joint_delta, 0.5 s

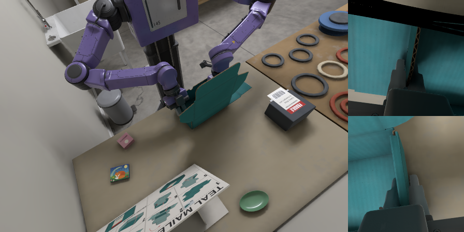R joints 61 51 98 119 -115 -87 90, 508 -150 31, 50 3 -87, 12 -99 3, 13. L joints 76 28 88 98 -74 -99 108, 474 55 24, 3 0 -100, 12 -99 0, 7. Torso joints 777. Base. Camera 890 -285 653, -55 13 -83, 44 88 -15

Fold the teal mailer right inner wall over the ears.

R493486484479477501500498 L496498499494495504495501
